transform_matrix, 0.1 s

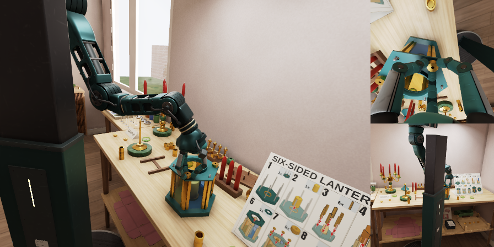R -67 -473 173, -1 0 -100, 11 99 0, 19, tips 0 -17 152, 16 9 152, -15 9 153. Base. Camera -634 -473 544, 94 4 -33, 8 -99 9
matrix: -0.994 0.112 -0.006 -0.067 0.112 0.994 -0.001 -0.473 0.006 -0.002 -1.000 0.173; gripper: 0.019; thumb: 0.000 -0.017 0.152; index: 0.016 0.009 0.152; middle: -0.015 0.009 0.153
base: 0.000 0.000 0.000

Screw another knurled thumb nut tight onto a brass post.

matrix: -0.994 0.106 -0.004 -0.067 0.106 0.994 -0.001 -0.473 0.004 -0.001 -1.000 0.173; gripper: 0.004; thumb: 0.000 -0.011 0.150; index: 0.010 0.003 0.148; middle: -0.008 0.004 0.149
